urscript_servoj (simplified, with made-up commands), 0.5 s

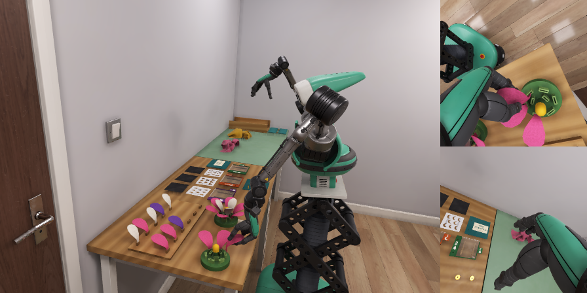R joints 135 79 -70 115 -89 115 -133, 351 -357 482, 1 0 -100, 96 -29 1, 96, tips 15 -12 123, 21 106 124, 4 106 125, -13 107 122, -28 104 102. L joints 11 137 -57 128 130 -20 173, 287 502 82, 73 8 -68, 66 16 73, 0, tips 15 -39 124, 23 -53 125, 6 -52 125, -10 -42 56, -22 -41 51. Torso joints 252. Base. Camera 112 1362 695, 25 -92 -30, -96 -28 5
right: servoj([2.3508, 1.3860, -1.2274, 2.0010, -1.5577, 2.0119, -2.3141])
right: rq_move(0)
right: set_thumb([0.015, -0.012, 0.123])
right: set_index([0.021, 0.106, 0.124])
right: set_middle([0.004, 0.106, 0.125])
right: set_ring([-0.013, 0.107, 0.122])
right: set_little([-0.028, 0.104, 0.102])
left: servoj([0.1925, 2.3892, -0.9946, 2.2257, 2.2692, -0.3556, 3.0245])
left: rq_move(255)
left: set_thumb([0.015, -0.039, 0.124])
left: set_index([0.023, -0.053, 0.125])
left: set_middle([0.006, -0.052, 0.125])
left: set_ring([-0.010, -0.042, 0.056])
left: set_little([-0.022, -0.041, 0.051])
set_torso([0.252])
set_base([0.000, 0.000, 0.0000])

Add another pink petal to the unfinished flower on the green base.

right: servoj([2.3526, 1.3841, -1.2261, 2.0027, -1.5562, 2.0146, -2.3110])
left: servoj([-0.1123, 2.5150, -0.8316, 2.2406, 2.3625, -0.2220, 3.0265])
left: set_thumb([0.015, -0.047, 0.122])
left: set_index([0.022, -0.049, 0.123])
left: set_middle([0.006, -0.049, 0.124])
left: set_little([-0.021, -0.041, 0.052])
set_base([0.000, 0.000, -0.0003])
